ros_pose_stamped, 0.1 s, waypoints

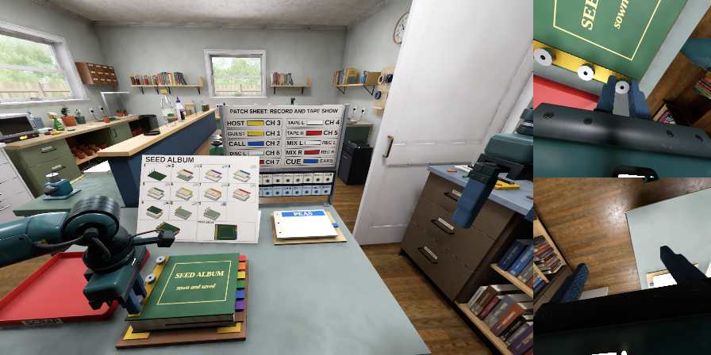R 329 -366 304, 0 0 -100, 0 100 0, 110. L 369 253 83, 1 -1 -100, -98 -18 -1, 20. Base. Camera 121 -4 476, 90 -4 -43, -4 -100 0
right_pose: {position: {x: 0.3294, y: -0.3658, z: 0.3044}, orientation: {x: 0.001, y: 1.000, z: 0.000, w: 0.000}}
right_gripper: {position: 0.1100}
left_pose: {position: {x: 0.3689, y: 0.2528, z: 0.0832}, orientation: {x: 0.770, y: -0.639, z: 0.007, w: 0.001}}
left_gripper: {position: 0.0198}
base: {forward: 0.0000, left: 0.0000, turn_left: 0.000}

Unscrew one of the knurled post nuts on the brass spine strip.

right_pose: {position: {x: 0.3297, y: -0.3659, z: 0.3039}, orientation: {x: 0.001, y: 1.000, z: 0.000, w: 0.000}}
left_pose: {position: {x: 0.3689, y: 0.2528, z: 0.0832}, orientation: {x: 0.739, y: -0.673, z: 0.008, w: 0.001}}
left_gripper: {position: 0.0298}
base: {forward: -0.0003, left: 0.0000, turn_left: 0.000}
